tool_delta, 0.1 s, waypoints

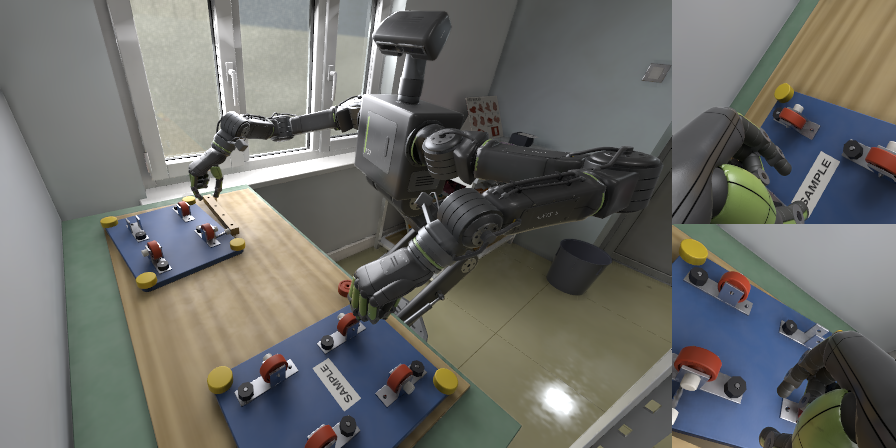R -353 434 827, 0 100 -2, -83 -1 -56, 17, tips 15 24 124, 16 69 125, 6 43 74, -10 40 66, -21 39 60. L 92 389 357, 0 100 0, 99 0 14, 14, tips 15 -26 124, 15 -67 125, 6 -44 74, -9 -40 66, -21 -39 59. Base. Camera 565, 4 52 85, 100 -8 0

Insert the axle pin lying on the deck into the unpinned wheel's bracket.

R509497500499500519501t500499500i500500501m500500499r500500500l501500500 L500499500500500500499t500500500i500500500m500500500r500500500l500500501 B500500500
